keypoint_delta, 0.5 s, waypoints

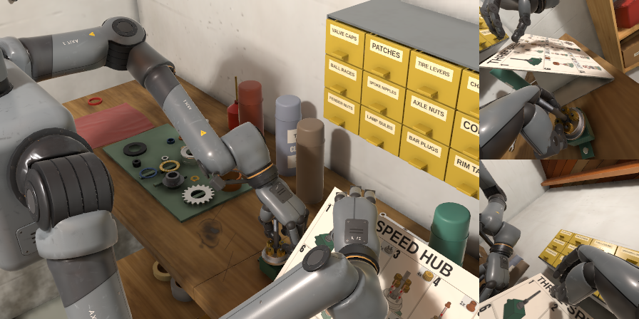R 150 649 815, 16 56 81, 8 -83 55, 12, tips 17 32 124, 25 61 124, 6 61 124, -14 61 121. L 48 820 940, 1 100 0, -75 0 66, 3, tips 17 -32 107, 25 -58 109, 6 -44 68, -13 -41 61. Base. Camera 1780, -3 54 84, 100 5 0

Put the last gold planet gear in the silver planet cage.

R500500500t500500500i500500500m500499500r500500500 L500500500496499502503499496t500503500i500497500m500500500r500500500 B500500501
